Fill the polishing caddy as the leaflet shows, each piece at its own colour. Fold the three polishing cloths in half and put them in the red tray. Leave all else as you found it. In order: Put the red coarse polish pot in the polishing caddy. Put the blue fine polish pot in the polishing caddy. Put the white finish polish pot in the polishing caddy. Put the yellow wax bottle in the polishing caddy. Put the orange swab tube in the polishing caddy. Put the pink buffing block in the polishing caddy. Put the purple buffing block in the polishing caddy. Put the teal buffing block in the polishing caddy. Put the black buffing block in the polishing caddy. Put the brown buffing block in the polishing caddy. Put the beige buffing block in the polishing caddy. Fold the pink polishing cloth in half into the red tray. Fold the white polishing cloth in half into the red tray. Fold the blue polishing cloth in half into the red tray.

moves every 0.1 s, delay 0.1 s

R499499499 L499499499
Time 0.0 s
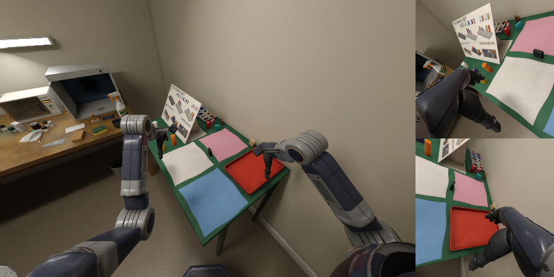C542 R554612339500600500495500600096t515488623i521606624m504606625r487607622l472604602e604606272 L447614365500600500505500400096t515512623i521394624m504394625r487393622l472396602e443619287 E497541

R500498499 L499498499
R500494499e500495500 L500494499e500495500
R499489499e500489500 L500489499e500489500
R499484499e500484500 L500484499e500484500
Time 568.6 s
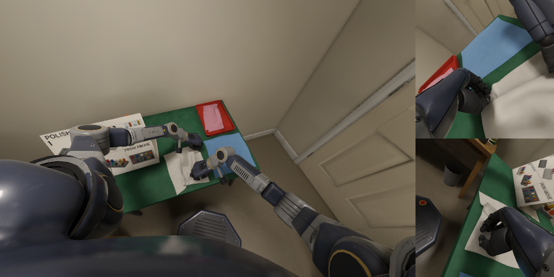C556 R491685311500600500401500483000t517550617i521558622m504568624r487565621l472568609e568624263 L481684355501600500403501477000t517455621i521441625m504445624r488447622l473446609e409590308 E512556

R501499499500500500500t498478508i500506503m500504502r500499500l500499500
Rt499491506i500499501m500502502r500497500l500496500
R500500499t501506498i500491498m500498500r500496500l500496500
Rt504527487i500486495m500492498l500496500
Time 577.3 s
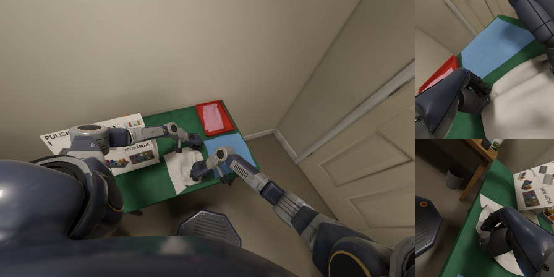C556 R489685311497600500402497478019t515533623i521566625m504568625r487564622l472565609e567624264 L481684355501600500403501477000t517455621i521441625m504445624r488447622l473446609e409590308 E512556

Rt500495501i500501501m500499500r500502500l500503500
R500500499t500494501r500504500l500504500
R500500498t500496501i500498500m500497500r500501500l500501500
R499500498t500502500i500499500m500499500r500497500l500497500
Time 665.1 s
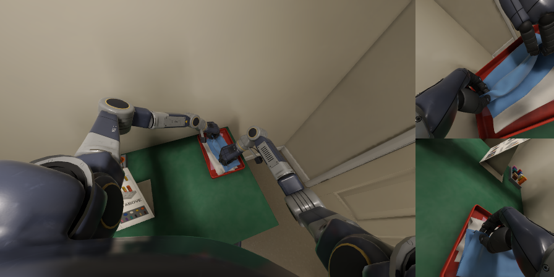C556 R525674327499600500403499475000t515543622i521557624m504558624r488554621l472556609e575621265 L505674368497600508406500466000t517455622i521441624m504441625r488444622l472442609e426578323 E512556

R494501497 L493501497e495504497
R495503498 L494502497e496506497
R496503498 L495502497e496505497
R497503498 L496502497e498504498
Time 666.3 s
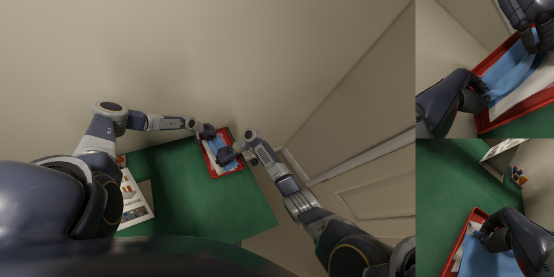C556 R521676326499600500403499475000t515543622i521557624m504558624r488554621l472556609e574621265 L500676367497600508406500466000t517455622i521441624m504441625r488444622l472442609e424580321 E512556

R502504499 L503503500
R503504500500500499500 L504503500
R504503500 L505503500
R506503501 L505503501
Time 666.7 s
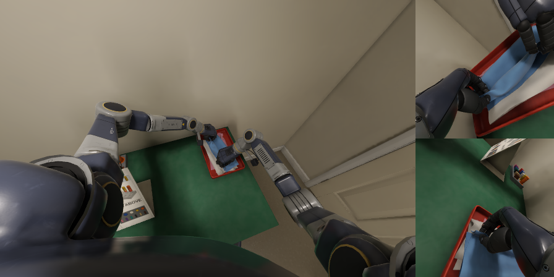C556 R523678326500600500403500475000t515543622i521557624m504558624r488554621l472556609e574621265 L502678368497600508406500466000t517455622i521441624m504441625r488444622l472442609e425581322 E512556

R507502501 L506502501
R507501501 L507500501
R506500501 L507499500
R506500501 L505499500
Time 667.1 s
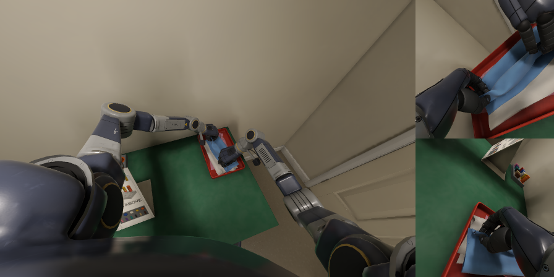C556 R526679327500600500403500475000t515543622i521557624m504558624r488554621l472556609e574621266 L505679368496600508406500466000t517455622i521441624m504441625r488444622l472442609e429582322 E512556

R505499500 L504499501
R504499500 L504499500
L503499499
R501500499
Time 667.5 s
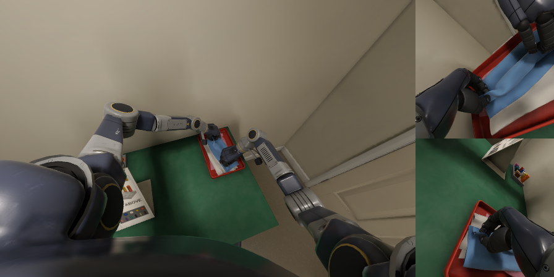C556 R527678328500600500403500475000t515543622i521557624m504558624r488554621l472556609e575621266 L506679369497600508406500466000t517455622i521441624m504441625r488444622l472442609e430582323 E512556

hold
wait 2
R499494499 L499494499
R498488498 L499489499
R498486498 L499487499
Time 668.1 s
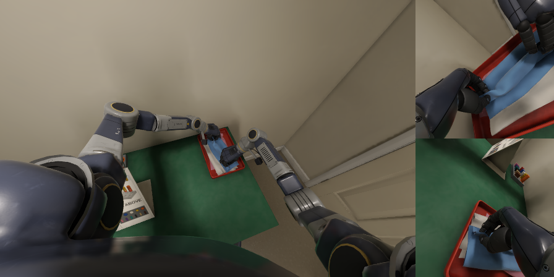C556 R527678328500600500403500475000t515543622i521557624m504558624r488554621l472556609e575621266 L506678369497600508406500466000t517455622i521441624m504441625r488444622l472442609e430581323 E512556

R497486498 L499486499
R497484499 L498485499e495492501
R496482499 L498484499
R496481499e505496505 L498482499
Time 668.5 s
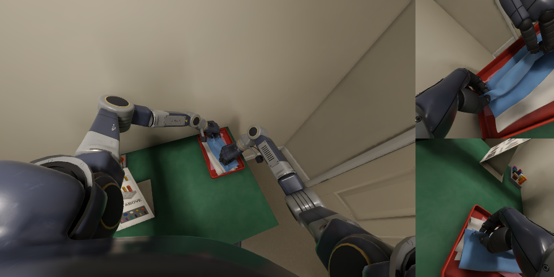C556 R526671328500600500403500475000t515543622i521557624m504558624r488554621l472556609e575620266 L506672369497600508406500466000t517455622i521441624m504441625r488444622l472442609e428576324 E512556

R495480498 L497481499500499500500
R495479498500501500500 L497480498
R494477498 L497479498
R493476498 L496477499
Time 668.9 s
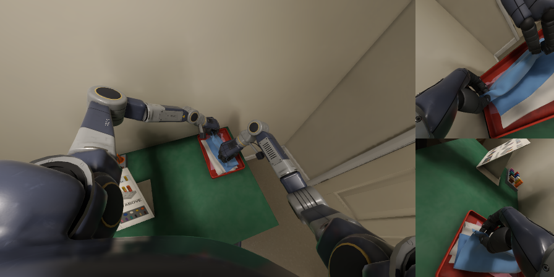C556 R524661327500600500403501476000t515543622i521557624m504558624r488554621l472556609e577619268 L504663369497600509406500465000t517455622i521441624m504441625r488444622l472442609e425567325 E512556

R491475498 L495476499
R491475498 L495476498
R491475498 L495476498
R491475498 L494476499
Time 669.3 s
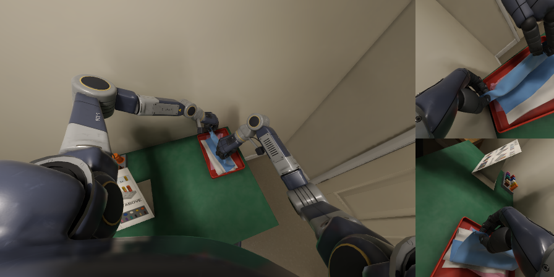C556 R520652327500600500403500476000t515543622i521557624m504558624r488554621l472556609e577617270 L502654369497600509406500465000t517455622i521441624m504441625r488444622l472442609e422561325 E512556

R491476497 L494477499
R490477497 L494478498
R491478497 L494479498
R491479497 L494480498
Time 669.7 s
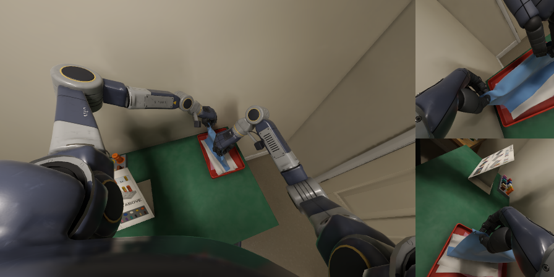C556 R516640326500600500403501476000t515543622i521557624m504558624r488554621l472556609e576615275 L499643369497600509406500465000t517455622i521441624m504441625r488444622l472442609e418552322 E512556

R491480497 L494481498
R492483497 L494483497e491496495
R492485496 L494485497
R492486496 L494487497
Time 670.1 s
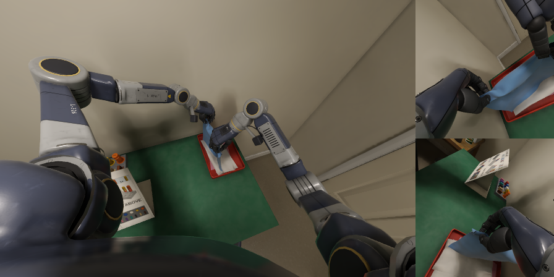C556 R512632325500600500403501476000t515543622i521557624m504558624r488554621l472556609e575612278 L496635368497600509406500465000t517455622i521441624m504441625r488444622l472442609e414549320 E512556

R492488496 L494488497
R492489496e500494507 L494489497
R493491496 L494491496
R496495497 L497494497
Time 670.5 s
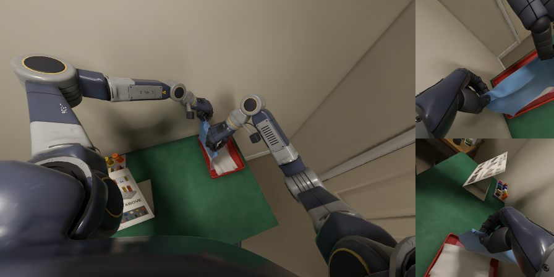C556 R508627324501600500403501476000t515543622i521557624m504558624r488554621l472556609e575610281 L494630368497600508406500465000t517455622i521441624m504441625r488444622l472442609e411546318 E512556

hold
R500499499500500501500
R501499499 L500500499
hold
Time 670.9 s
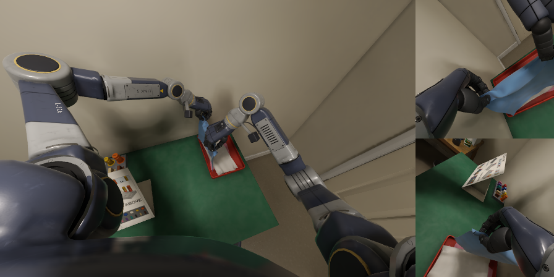C556 R507627324500600500403500476000t515543622i521557624m504558624r488554621l472556609e574610281 L493630367497600508406500465000t517455622i521441624m504441625r488444622l472442609e410546318 E512556

hold
hold
hold
hold
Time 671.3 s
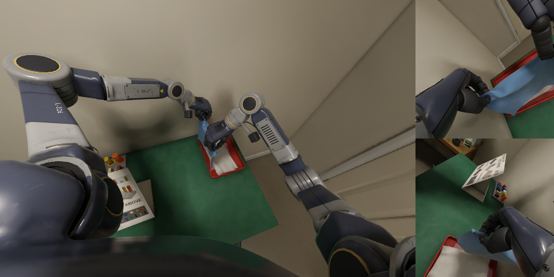C556 R507627324500600500403500476000t515543622i521557624m504558624r488554621l472556609e575610281 L493630367497600508406500465000t517455622i521441624m504441625r488444622l472442609e410546318 E512556

hold
hold
hold
hold
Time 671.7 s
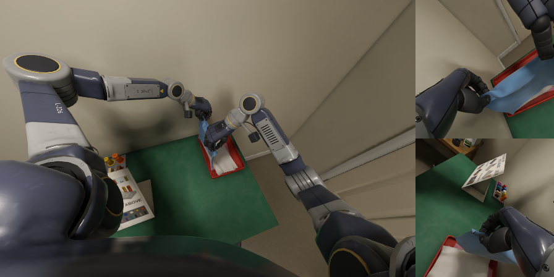C556 R507627324500600500403500476000t515543622i521557624m504558624r488554621l472556609e575610281 L493630367497600508406500465000t517455622i521441624m504441625r488444622l472442609e410546318 E512556

hold
hold
hold
hold
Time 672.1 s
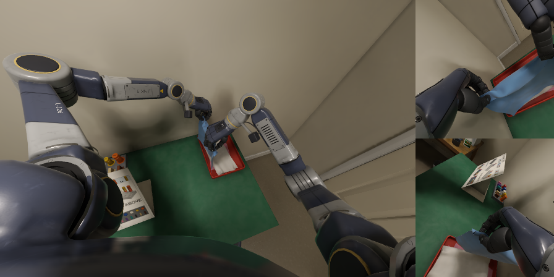C556 R507627324500600500403500476000t515543622i521557624m504558624r488554621l472556609e575610281 L493630367497600508406500465000t517455622i521441624m504441625r488444622l472442609e410546318 E512556

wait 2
R503501499 L503500499
R505502500 L506501500
R507503501 L507501501500501499500
R508503501 L508501501
R508504501500499499500 L508502501
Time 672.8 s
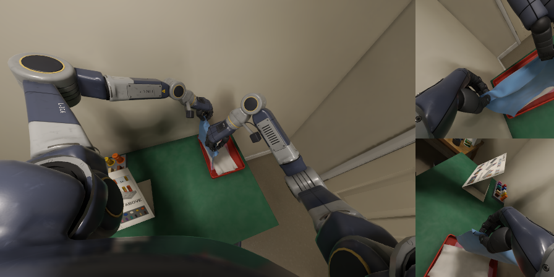C556 R509627324500600500403500476000t515543622i521557624m504558624r488554621l472556609e575611280 L495630368497600508406500466000t517455622i521441624m504441625r488444622l472442609e411547318 E512556

R508505501 L509503501
R509506501 L509504502
R510507502 L510506502
R510507502 L510506502
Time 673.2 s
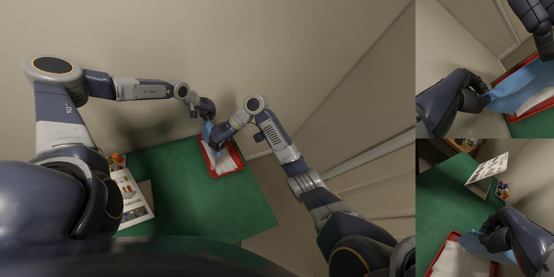C556 R513630326501600500403500475000t515543622i521557624m504558624r488554621l472556609e577611279 L499632369498600508406501466000t517455622i521441624m504441625r488444622l472442609e416549321 E512556

R510507502 L511505502
R510506502 L510505502
R510506502 L510505501
R509506502 L509505501
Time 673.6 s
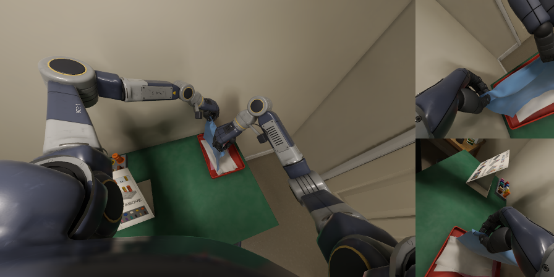C556 R517633327500600500403500475000t515543622i521557624m504558624r488554621l472556609e578612277 L503635371498600508406501466000t517455622i521441624m504441625r488444622l472442609e419550323 E512556

R508506501 L508505502
R507505501 L507505501
R506505501 L506505500
R505504500 L505504500
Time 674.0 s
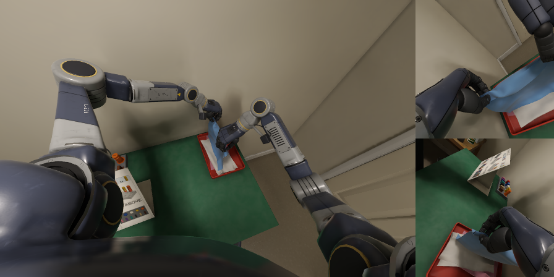C556 R520636328501600500403500475000t515543622i521557624m504558624r488554621l472556609e579612276 L506637372498600508406500466000t517455622i521441624m504441625r488444622l472442609e422552324 E512556

R504504500 L504503500
R503502500
L501500499
hold
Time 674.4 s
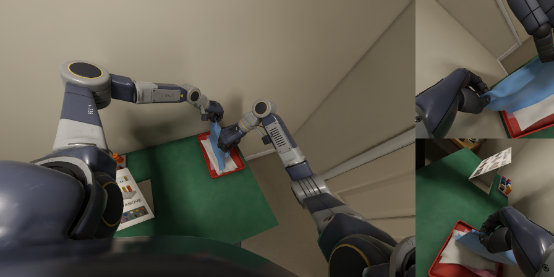C556 R522638329501600500403500475000t515543622i521557624m504558624r488554621l472556609e579613275 L508639372498600508406501466000t517455622i521441624m504441625r488444622l472442609e424553325 E512556

hold
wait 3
R501502499 L501502499
R501505499 L502505500
R502507499 L503506500
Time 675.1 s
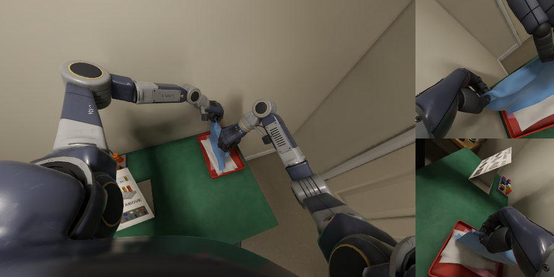C556 R522638329501600500403501475000t515543622i521557624m504558624r488554621l472556609e579613275 L508640372498600508406501466000t517455622i521441624m504441625r488444622l472442609e425554326 E512556

R503507499 L503506500
R503508500 L503507500
R503508500500501501500 L504507500
R503509500 L505508500
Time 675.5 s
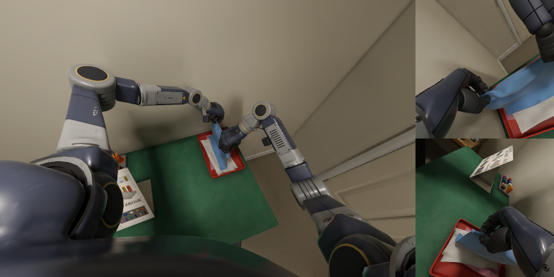C556 R523642329500600500403500475000t515543622i521557624m504558624r488554621l472556609e579614274 L509643373498600508406501466000t517455622i521441624m504441625r488444622l472442609e426557326 E512556

R504510500501500500500 L505508500
R505510500 L506509501
R506510501 L507509501
R507510502 L507510501
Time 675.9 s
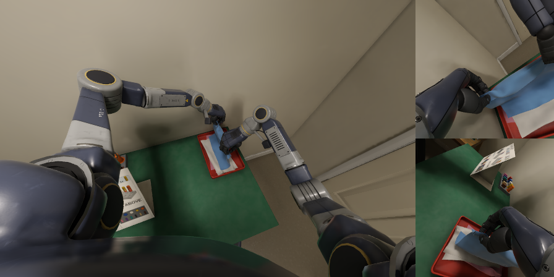C556 R525646330500600500403500476000t515543622i521557624m504558624r488554621l472556609e579615272 L512647374498600508406500466000t517455622i521441624m504441625r488444622l472442609e429559327 E512556

R508511502 L507510502
R508511502 L508510502
R508511501 L508510502
R508511501 L508510501
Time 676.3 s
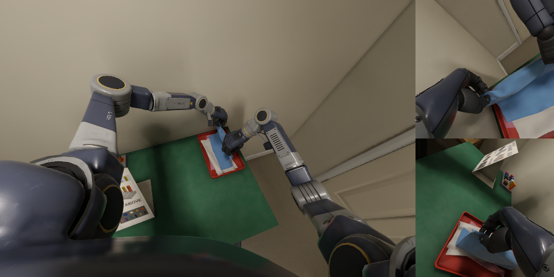C556 R529651331500600500403500476000t515543622i521557624m504558624r488554621l472556609e579616271 L515652375498600508406500466000t517455622i521441624m504441625r488444622l472442609e434565328 E512556

R508511501 L508509501
R507510502 L508509502
R507509502 L508509501
R507508501 L506509501
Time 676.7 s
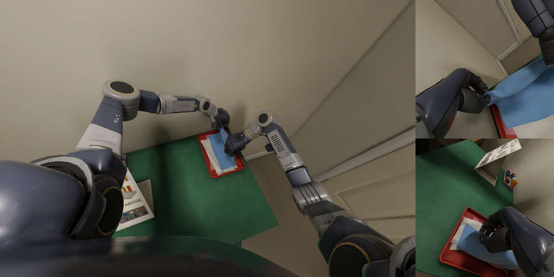C556 R532656332500600500403500476000t515543622i521557624m504558624r488554621l472556609e579616270 L518656376498600508406500466000t517455622i521441624m504441625r488444622l472442609e437568328 E512556

R506508501 L505508500
R505508501 L505507500
R504508500 L505507500
R504507500 L504507500
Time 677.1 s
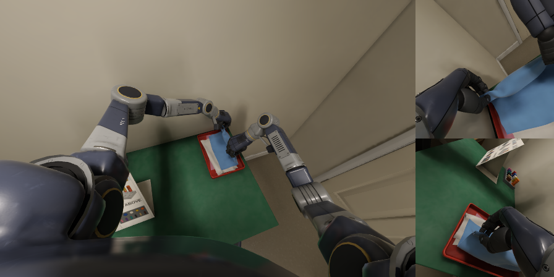C556 R534660333500600500403500476000t515543622i521557624m504558624r488554621l472556609e580616270 L521660377497600508406500466000t517455622i521441624m504441625r488444622l472442609e440572328 E512556

R503506500 L503506500
R503506500 L503505499
R502505500 L502505500
R501503499
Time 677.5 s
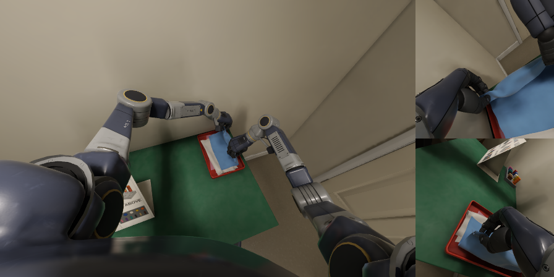C556 R536663333500600500403500476000t515543622i521557624m504558624r488554621l472556609e579616270 L523663377498600508406500466000t517455622i521441624m504441625r488444622l472442609e443575327 E512556

L500500499
hold
R500499499
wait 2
R501502499 L500502498
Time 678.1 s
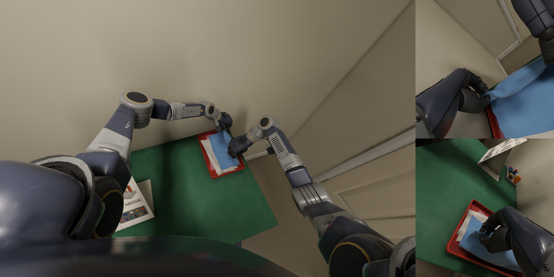C556 R536664333500600500403500476000t515543622i521557624m504558624r488554621l472556609e579616270 L523664378498600508406501466000t517455622i521441624m504441625r488444622l472442609e443576327 E512556

R501505500 L500504498500499501500
R501506500 L500505498
R501506499 L500505499
R500506499499500500500 L500507498
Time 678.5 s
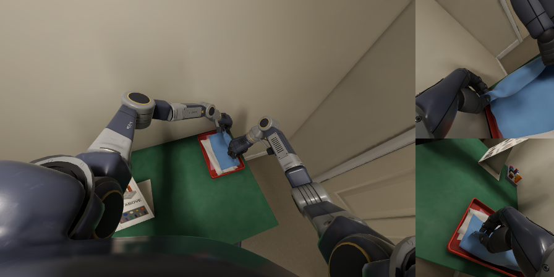C556 R537667334500600500403500476000t515543622i521557624m504558624r488554621l472556609e579617270 L523667378497600508406500465000t517455622i521441624m504441625r488444622l472442609e444577327 E512556

R499507499e501497504 L499507498
R497508498 L497507497
R495508497 L495507496
R493508495 L494507496
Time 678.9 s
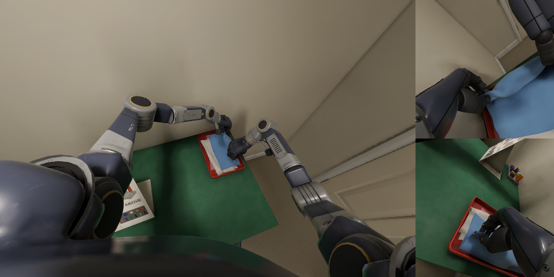C556 R536670333500600499403500476000t515543622i521557624m504558624r488554621l472556609e579616270 L522670377497600508406500465000t517455622i521441624m504441625r488444622l472442609e445579326 E512556

R491507495 L493507496
R490506495 L492506495
R491505495 L491505495
R491504496 L490504496
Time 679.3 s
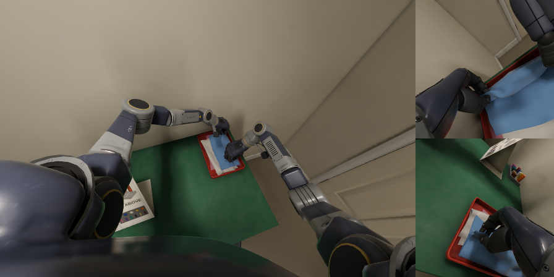C556 R532673332500600499403500476000t515543622i521557624m504558624r488554621l472556609e577618269 L519673376497600508406500465000t517455622i521441624m504441625r488444622l472442609e442581325 E512556

R491503496 L491503495
R491503495 L492503495
R492503495 L492502496
R493502496 L493502496
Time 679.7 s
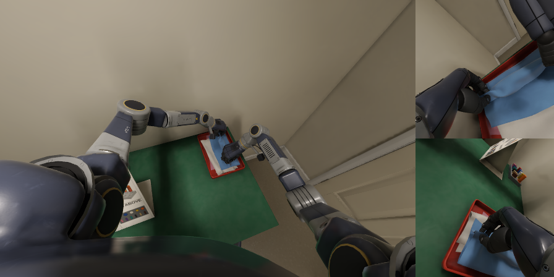C556 R529675330500600499403500476000t515543622i521557624m504558624r488554621l472556609e576619268 L515675374497600508406500465000t517455622i521441624m504441625r488444622l472442609e439581325 E512556

R494502497 L494502497
R494502497 L495501497
R495501497 L495500497
L497500497
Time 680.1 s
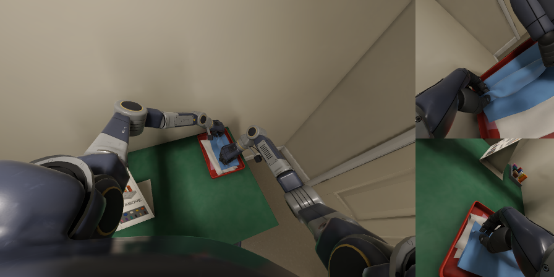C556 R526676329500600499403500476000t515543622i521557624m504558624r488554621l472556609e575619268 L513676373497600508406500465000t517455622i521441624m504441625r488444622l472442609e437582324 E512556

hold
hold
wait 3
R499499498 L499499499
R498499498t501510496i500494498m501498499r500502500l500502500 L498498498t500492497i500506498m500504499r500499500l500499500
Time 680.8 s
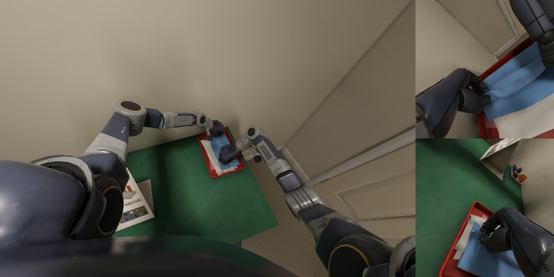C556 R525676329500600499403500476000t515543622i521557624m504558624r488554621l472556609e575620268 L512676373497600508406500465000t517455622i521441624m504441625r488444622l472442609e436582324 E512556

R497498498t500499500i500501500m500502500r500506500l500506500 L497498498t499503501i500501500m500500499r500495500l500495500
R497498498t500489502i500505501m500504501r500508500l500507500 L497498498t498512502i500497501m500497500r500493500l500493500
R497499498t500484502i500509501m500507501r500510500l499510500 L497498498t498517502i500493501m500493500r500491500l500492500
R497499498t500487502i500506501m500504501r500505500l500505500 L497498498t499513502i500495501m500496501r500496500l500496500
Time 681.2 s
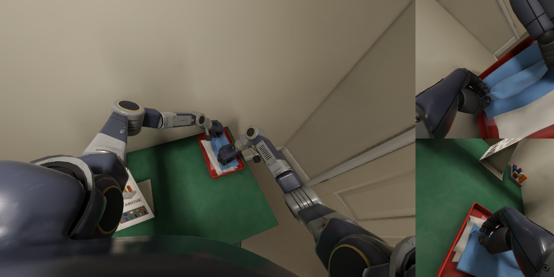C556 R524676329500600499403500476007t515538623i521560625m504561625r487561621l472563609e575620268 L511676373497600508406500465007t516461623i521440625m504439625r488439622l472437609e435581324 E512556

R497499498t500490501i500507500m500507500r500507500l500507500 L497499498t500511501i500493500m500494501r500493500l500493500
R498500498t500496500i500503500m500503500r500503500l501503500 L498499498t500504500i500497500m500497500r500497500l500496500
R497500498t500494500i500506500m500506500r500506500l500506500 L497499498t500506500i500494500m500494500r500493500l501493500
R496499498t500497500i500503500m500503500r500503500l500503500 L496499498t500502500i500497500m500498500r500497500l501498500
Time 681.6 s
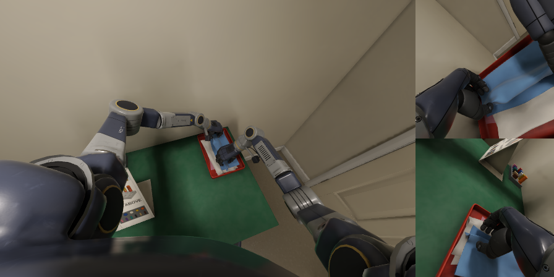C556 R523676328500600499403500476027t515526624i521568625m504568625r487568621l473570609e574620268 L510676372497600508406500465027t515474624i521432626m504432625r488432622l472429609e433581324 E512556

R496499498t500494500i500505500m500506500r500506500l500506500 L496499497t500506500i500494500m500494500r500494500l500495500
R497499498t500496500m500504500r500504500l500504500 L497499497t500503500i500497500m500497500r500497500l500497500
R497499498t500494500i500505500m500505500r500505500l500505500 L497499498t500506500i500494500m500494500r500495500l500494500
R496499498i500504500 L496499498t500503500i500497500m500497500l500497500
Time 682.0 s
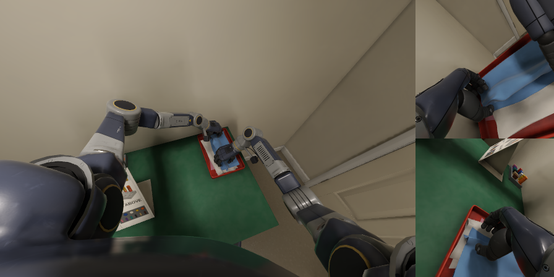C556 R522675328500600499403500476037t515521624i521573625m504573625r487574622l472576609e574620267 L509675372497600508406500465036t515478624i521427626m504427625r488427622l472425609e432581324 E512556

R496499497t500495500i500505500m500505500r500505500l500505500 L496498497t500506500i500495500m500495500r500495500l500495500
R497498497 L496497497t500503500m500497500r500497500l500497500
R498495498t500497500i500503500m500503500r500503500l500504500 L497495498t500504500i500496500m500496500r500496500l500496500
R498493498m500502500r500502500 L498493498
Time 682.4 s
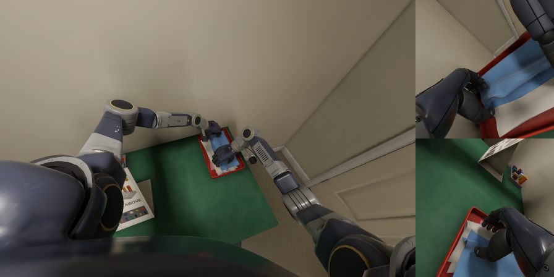C556 R520675327500600499403500476048t515515624i521578625m504579625r487579621l472581609e573620267 L507674371497600508406500465047t515484624i521422626m504422625r488422622l472419610e430579324 E512556

R499490499m500501500l500501500 L499489498
R500487499 L500486499
R500483499 L500484498e496491501
R500482499 L500482498
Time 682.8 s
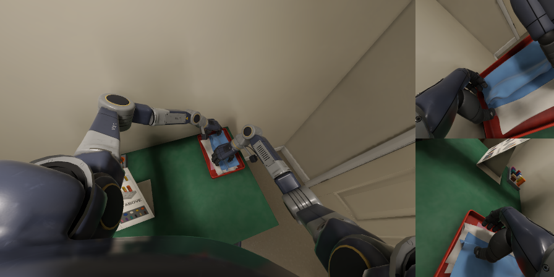C556 R519669327500600500403500476050t515515624i521579625m504580625r487580621l472582609e574620267 L506669371497600508406500465050t515485624i521420626m504420625r488420622l472418610e428575325 E512556

R500483499 L500482499
R501484499 L500484499
R501486499 L500487499
R500490498 L501489499
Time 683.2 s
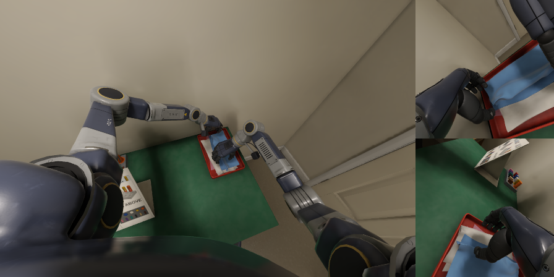C556 R520663327500600500403500476050t515515624i521579625m504580625r487580621l472582609e575619268 L506663371497600508406500465050t515485624i521420626m504420625r488420622l472418610e427570325 E512556

R500494498
R500498499 L500498498
hold
hold
